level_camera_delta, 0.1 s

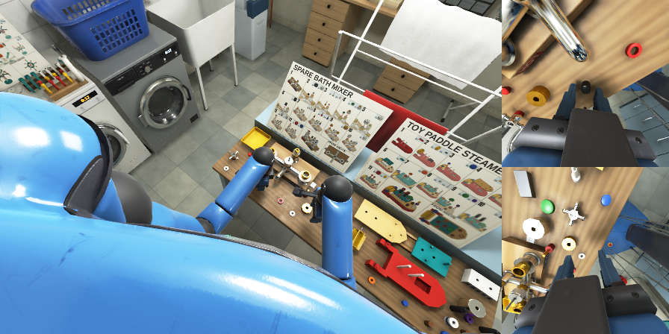R 229 736 209, 1 100 0, -14 0 -99, 48. L 42 827 361, 0 100 0, 2 1 -100, 35. Base. Camera 868, 0 88 47, 100 0 0

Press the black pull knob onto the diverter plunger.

R493500471499491500500 L499500500500500500500 B500500500
